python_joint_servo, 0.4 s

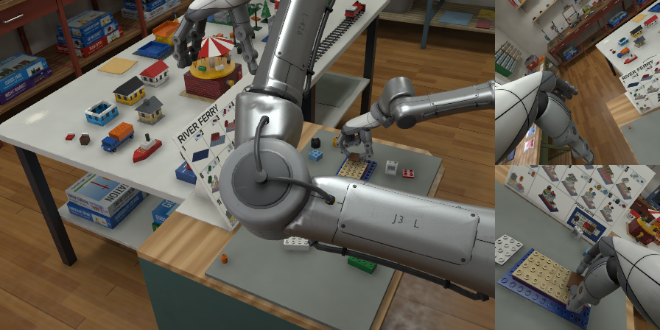R joints 4 63 -24 98 47 -45 31, 557 -521 74, -5 9 -99, 100 -5 -6, 14, tips 16 30 122, 18 71 123, 7 49 68, -11 46 60. L joints 88 25 -38 95 52 -116 67, 674 -5 599, 0 0 -100, -100 0 0, 104, tips 9 10 133, 25 -112 135, 6 -113 135, -11 -113 131. Torso joints 914. Base. Camera 293 661 957, 37 -71 -60, -90 -42 -6
right.servo_j([0.077, 1.094, -0.413, 1.719, 0.821, -0.781, 0.537])
right.gripper.move(0.014)
right.move_thumb(0.016, 0.030, 0.122)
right.move_index(0.018, 0.071, 0.123)
right.move_middle(0.007, 0.049, 0.068)
right.move_ring(-0.011, 0.046, 0.060)
left.servo_j([1.536, 0.434, -0.671, 1.660, 0.906, -2.019, 1.166])
left.gripper.move(0.104)
left.move_thumb(0.009, 0.010, 0.133)
left.move_index(0.025, -0.112, 0.135)
left.move_middle(0.006, -0.113, 0.135)
left.move_ring(-0.011, -0.113, 0.131)
torso.move(0.914)
base.move(0.000, 0.000, 0.000)

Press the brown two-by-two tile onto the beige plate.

right.servo_j([0.070, 1.076, -0.414, 1.703, 0.805, -0.775, 0.546])
right.gripper.move(0.000)
right.move_thumb(0.017, 0.037, 0.120)
right.move_index(0.019, 0.065, 0.121)
right.move_middle(0.007, 0.048, 0.069)
left.servo_j([1.535, 0.434, -0.671, 1.661, 0.906, -2.020, 1.166])
base.move(0.000, 0.000, -0.001)
